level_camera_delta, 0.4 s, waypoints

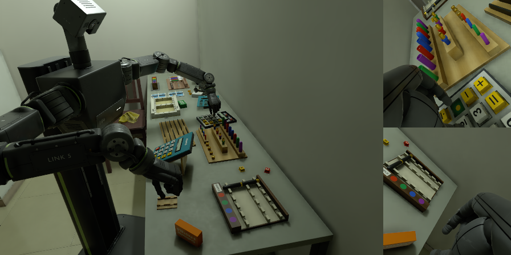R -83 428 479, 0 100 0, 98 0 18, 14, tips 13 21 105, 13 58 106, 6 36 62, -8 33 55, -18 33 50. L 85 582 1306, 0 100 0, -32 0 95, 17, tips 13 -19 105, 13 -59 105, 5 -37 62, -8 -35 54, -18 -32 49. Base. Camera 640, -3 45 89, 100 7 0

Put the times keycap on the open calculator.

R500500499500500500499t500500500i500500500m500500500r500500499l500500500 L492447335500501500501t500500500i500500500m500500500r500501501l500500500 B500500500
